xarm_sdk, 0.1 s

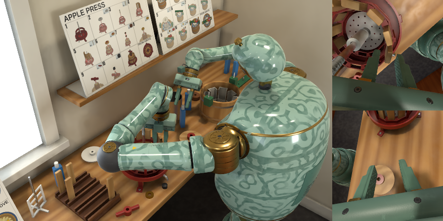R 442 -86 184, -17 63 -75, 96 27 1, 41. L 362 152 177, 0 0 -100, -87 -50 0, 28. Base. Camera -287 916 1057, 51 -63 -59, -77 -63 1
right.set_servo_cartesian([441.8, -85.8, 184.0, 179.6, -41.1, 105.8])
right.set_gripper_position(313)
left.set_servo_cartesian([362.1, 151.5, 176.9, 180.0, 0.2, -60.0])
left.set_gripper_position(215)
base.move(0.0, 0.0, 0.0)

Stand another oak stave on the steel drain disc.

right.set_servo_cartesian([441.7, -86.0, 184.4, 179.6, -41.1, 105.8])
left.set_servo_cartesian([365.9, 163.2, 199.5, 179.9, 0.2, -61.0])
base.move(0.0, 0.1, 0.0)
